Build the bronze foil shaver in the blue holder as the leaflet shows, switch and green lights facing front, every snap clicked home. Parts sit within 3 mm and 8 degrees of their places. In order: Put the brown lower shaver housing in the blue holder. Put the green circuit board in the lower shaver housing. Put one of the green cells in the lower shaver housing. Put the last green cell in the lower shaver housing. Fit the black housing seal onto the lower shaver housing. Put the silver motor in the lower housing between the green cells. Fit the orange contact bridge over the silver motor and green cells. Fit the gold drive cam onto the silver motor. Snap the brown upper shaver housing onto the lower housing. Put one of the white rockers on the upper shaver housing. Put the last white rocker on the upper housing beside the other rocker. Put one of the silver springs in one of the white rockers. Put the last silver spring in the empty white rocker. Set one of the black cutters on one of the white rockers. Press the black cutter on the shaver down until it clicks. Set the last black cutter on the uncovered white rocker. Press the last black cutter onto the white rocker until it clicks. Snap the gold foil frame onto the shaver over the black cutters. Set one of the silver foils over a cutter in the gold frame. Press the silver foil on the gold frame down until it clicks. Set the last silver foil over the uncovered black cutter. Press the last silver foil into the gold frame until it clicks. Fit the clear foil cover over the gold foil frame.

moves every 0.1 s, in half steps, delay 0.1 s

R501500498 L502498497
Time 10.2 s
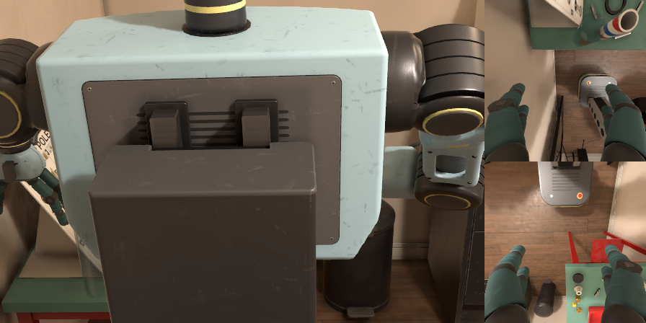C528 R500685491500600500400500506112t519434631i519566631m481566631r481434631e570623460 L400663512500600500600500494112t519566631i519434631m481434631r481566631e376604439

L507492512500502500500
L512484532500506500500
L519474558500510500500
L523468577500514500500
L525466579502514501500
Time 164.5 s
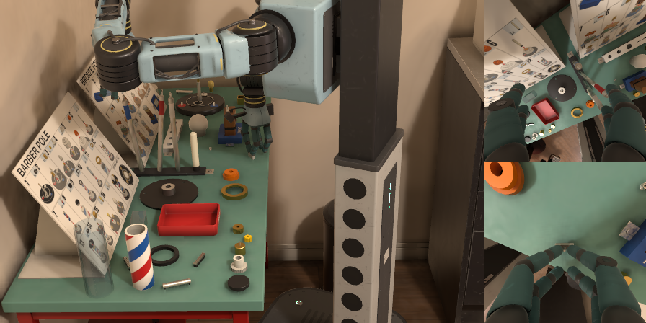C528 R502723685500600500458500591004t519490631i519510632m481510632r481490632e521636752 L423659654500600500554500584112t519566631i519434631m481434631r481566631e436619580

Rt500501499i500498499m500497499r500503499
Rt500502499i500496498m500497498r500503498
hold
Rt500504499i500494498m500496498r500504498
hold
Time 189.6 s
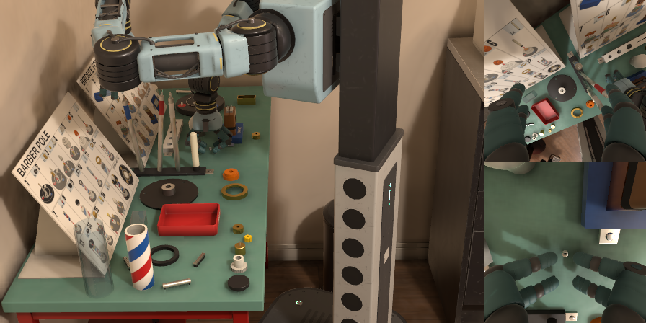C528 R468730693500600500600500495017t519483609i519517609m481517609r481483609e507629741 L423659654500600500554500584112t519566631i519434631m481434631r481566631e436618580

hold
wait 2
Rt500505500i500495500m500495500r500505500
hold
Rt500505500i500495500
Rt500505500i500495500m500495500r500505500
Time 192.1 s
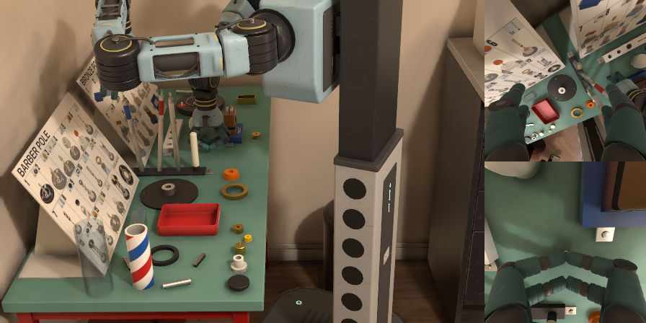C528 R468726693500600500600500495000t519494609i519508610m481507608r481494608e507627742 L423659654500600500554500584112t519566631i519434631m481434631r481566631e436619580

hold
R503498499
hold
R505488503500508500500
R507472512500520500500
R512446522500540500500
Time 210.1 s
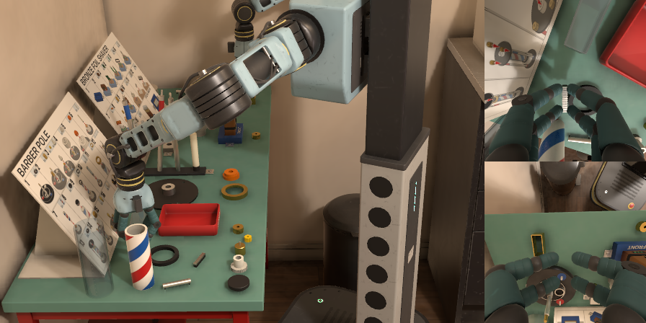C528 R496701763500600500493500400014t519485609i519515609m481515609r481485609e567615765 L436716572500600500592500539005t519510631i519489631m481489630r481510630e487620532

L583464619501512498500
L579470624501512498500
L576474629501512498500
L572478631500512500500
L568478633500512500500
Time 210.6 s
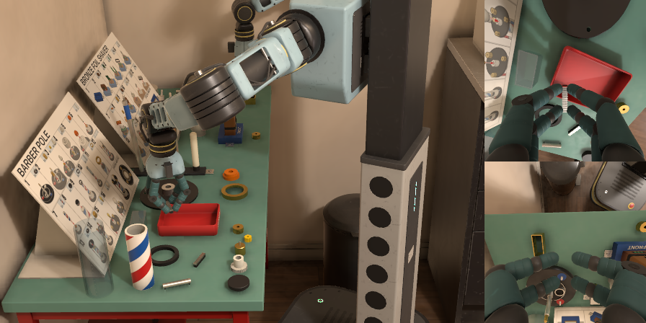C528 R496701763500600500493500400014t519485609i519515609m481515609r481485609e567615765 L451710596500600500595500531005t519510631i519489631m481489630r481510630e484621534

L567478632501512498500e420540567
L564478633503512499500e416536581
L561478633503514499500
L558478634502514501500
L557478635500512500500
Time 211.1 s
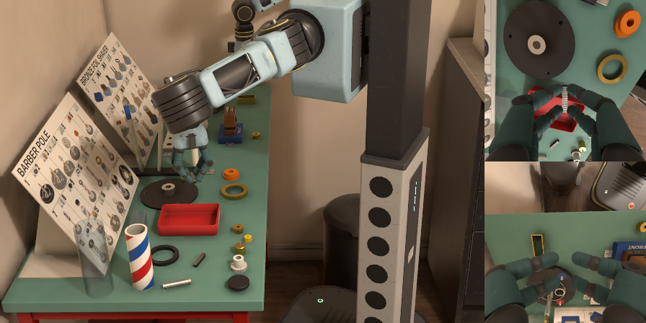C528 R496701763500600500493500400014t519485609i519515609m481515609r481485609e567615765 L464705622500600500597500523005t519510631i519489631m481489630r481510630e469629547

L553480638500512500500
L547478640501512498500e440530647
L544478641503512499500e454524651
L538478642503512499500e467516653
L538478642502512501500e480512654
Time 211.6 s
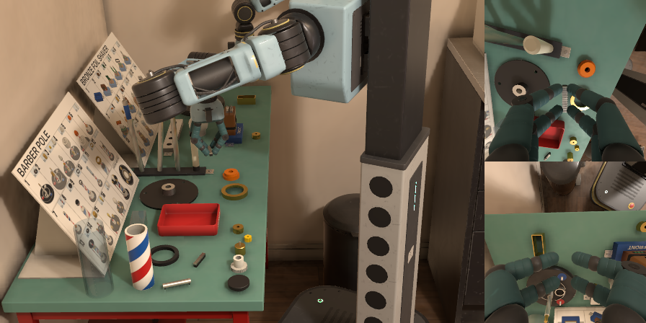C528 R496702763500600500493500400014t519485609i519515609m481515609r481485609e567615765 L474701653500600499599500514005t519510631i519489631m481489630r481510630e453637580

L536478643502514501500
L533478643502514501500
L528478643503512499500
L523478644503512499500
L518478644504512501500
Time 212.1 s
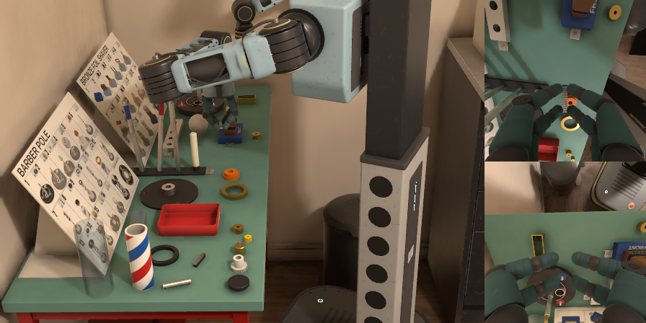C528 R497702764500600500493500400014t519485609i519515609m481515609r481485609e567615765 L479697682500600499600500506005t519510631i519489631m481489630r481510630e455638610

L516480644504512501500e549486630
L512482642504512501500e559484625
L509492633504512501500e566484615
L505504616503510502500
L501514589503508502500
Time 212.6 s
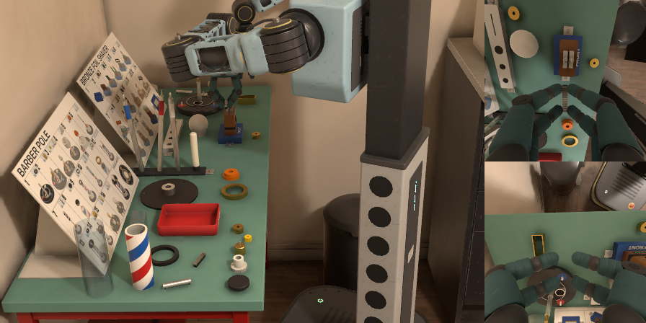C528 R497702764500600500493500400014t519485609i519515609m481515609r481485609e567615765 L482695707501600499600499498005t519510631i519489631m481489630r481510630e463636631

L500518562
L497516534
hold
L496504502
hold
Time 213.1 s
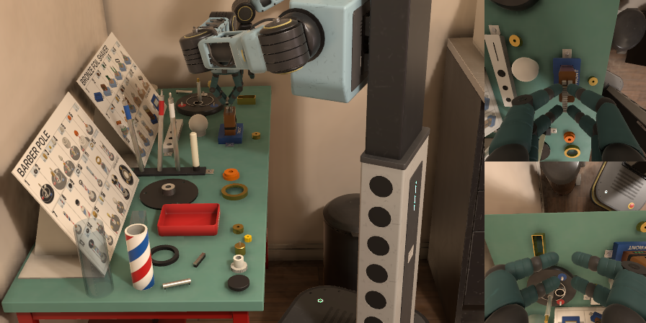C528 R497702763500600500493500400014t519485609i519515609m481515609r481485609e567615765 L482697718500600499600500495005t519510631i519489631m481489630r481510630e473636642

hold
Li500505498
hold
hold
hold
hold
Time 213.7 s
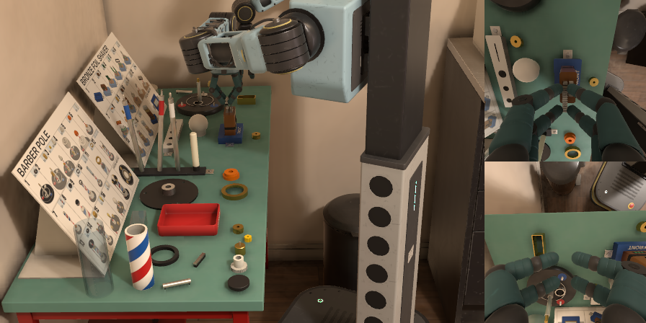C528 R497702764500600500493500400014t519485609i519515609m481515609r481485609e567615765 L482698718500600500600500495005t519510631i519489631m481489630r481510630e473636642

L499500494
hold
hold
L501498496
L501498496
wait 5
L503502499500502500500
L503506502
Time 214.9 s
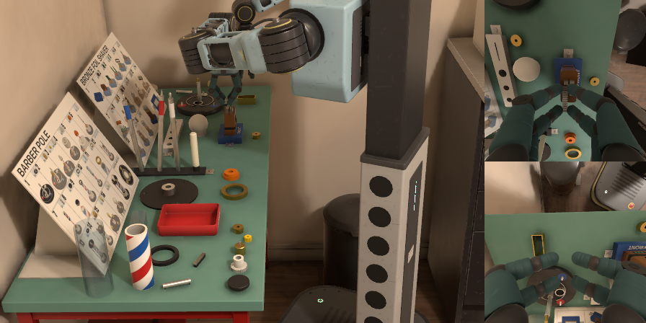C528 R497702764500600500493500400014t519485609i519515609m481515609r481485609e567615765 L482698717500600500600500495005t519510631i519489631m481489630r481510630e472636641

L505506503
L502504501500502500500
hold
hold
hold
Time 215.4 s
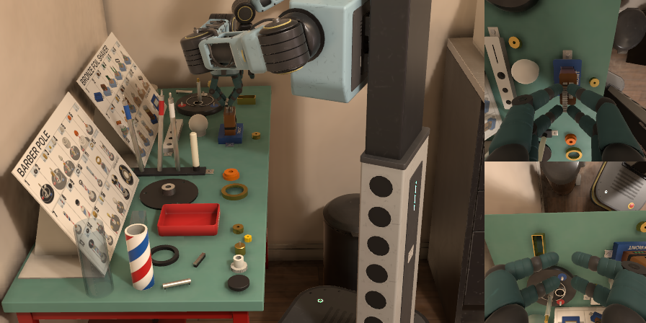C528 R497702764500600500493500400014t519485609i519515609m481515609r481485609e567615765 L482699718500600500600500494005t519510631i519489631m481489630r481510630e473636642

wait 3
L502500497
L502504497
L504506498
L501508498
L501508498
L501508498
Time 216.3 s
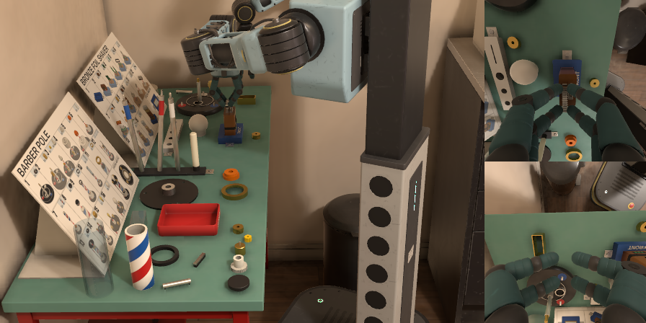C528 R497702764500600500493500400014t519485609i519515609m481515609r481485609e567615765 L482700718500600500600500494005t519510631i519489631m481489630r481510630e474637642

L502506497
hold
hold
hold
Li500503499m500502500r500499500
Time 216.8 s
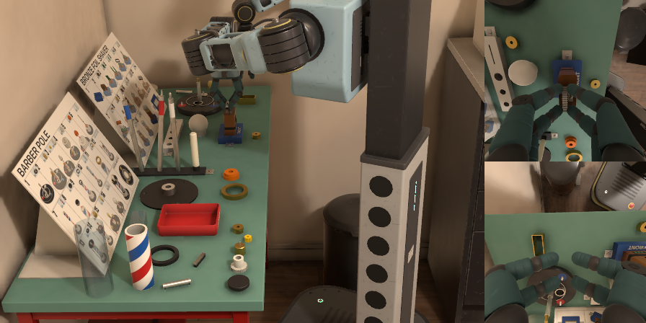C528 R497702764500600500493500400014t519485609i519515609m481515609r481485609e567615765 L482701718500600500600500494005t519510631i519489631m481489630r481510630e474637642

Lt500499500i500501500m500501500
Lt500501500i500499500m500499500r500501500
Lt500503500i500497500m500497500r500503500
Lt500505500i500495500m500495500r500505500
Lt500507500i500494500m500494500r500506500
Lt500505500i500496500m500496500r500504500
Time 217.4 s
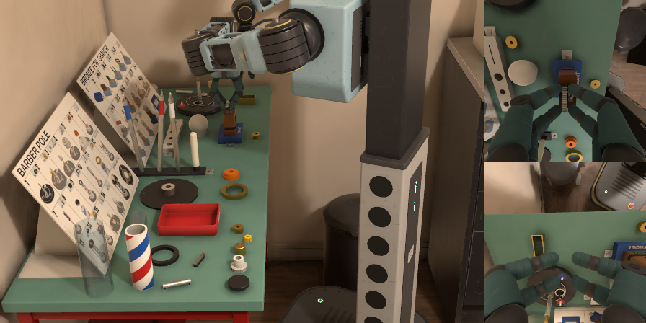C528 R497702764500600500493500400014t519485609i519515609m481515609r481485609e567615765 L482701718500600500600500494010t519513631i519486631m481486631r481513631e474637642

hold
Lr500501500
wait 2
L499490497
L499480497
L501474496
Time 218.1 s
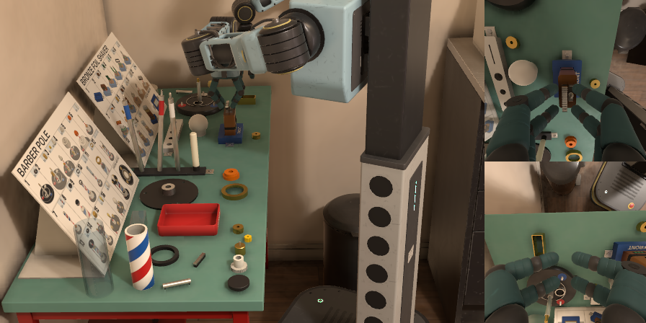C528 R497702764500600500493500400014t519485609i519515609m481515609r481485609e567615765 L482700718500600500600500494019t519518631i519482631m481483631r481517631e474637642

L501474496
hold
hold
hold
hold
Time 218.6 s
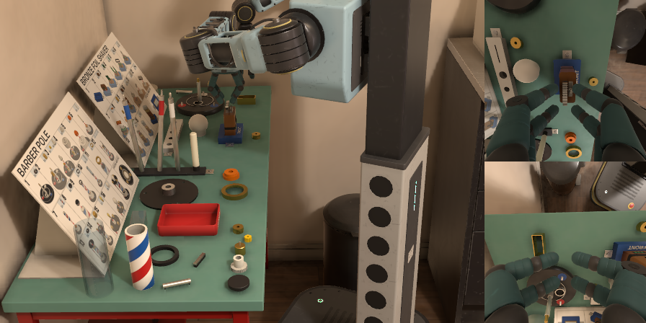C528 R497702764500600500493500400014t519485609i519515609m481515609r481485609e567615765 L482697718500600500600500494019t519518631i519482631m481483631r481517631e473636642

L499498497501520498500t500502500i500499500m500498500r500502500
L497498498501542498500
L492498497500574500500t500501500
L489498498500598500500i500499500e501490506
L489498498500616500500e499486504
L488498500500622500500e501486503
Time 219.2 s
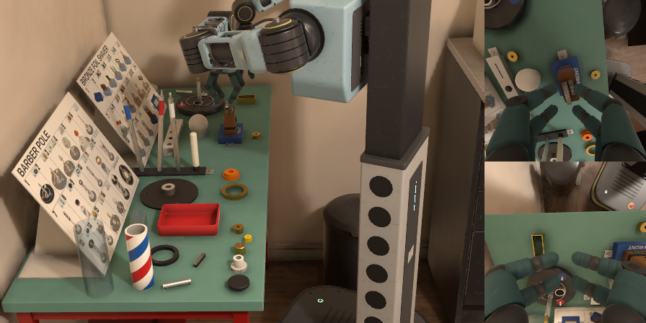C528 R497702763500600500493500400014t519485609i519515609m481515609r481485609e567615765 L481697718500600500593500463022t519519631i519481631m481481631r481519631e473635642

L487498498500626500500e501488503
L487498498500624500500
L488498497500616500500
L489498498500602500500
L492500497500580500500
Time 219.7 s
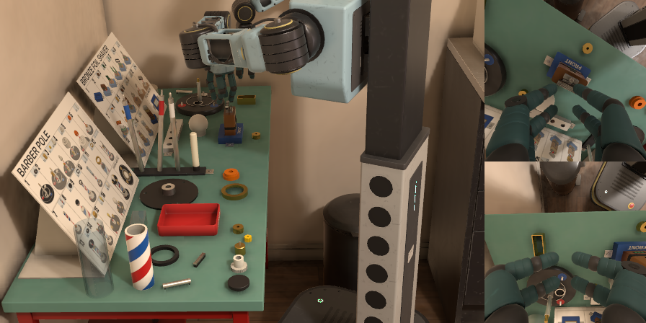C528 R497702763500600500493500400014t519485609i519515609m481515609r481485609e567615765 L478697719500600500528500404022t519519631i519481631m481481631r481519631e472633642

L494500498500558500500
L497500498500536500500
L499498497
hold
hold
